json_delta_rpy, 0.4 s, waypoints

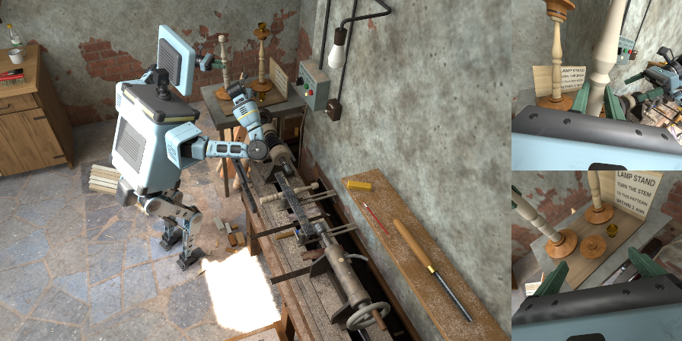R 481 -171 1203, 64 46 -62, 58 -81 0, 110. L 523 51 1255, 54 -84 1, -84 -54 -2, 27. Base. Camera -635 -1521 2450, 46 52 -72, 75 -67 -1

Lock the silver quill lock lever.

{"right": {"position": {"x": -0.2, "y": -0.1, "z": -0.1}}, "left": {"position": {"x": -3.4, "y": 3.2, "z": 0.6}, "rotation": {"roll": -1.7, "pitch": -0.7, "yaw": 0.0}, "grip": 0.00}, "base": {"forward": 0.0, "left": -0.1, "turn_left": 0.0}}
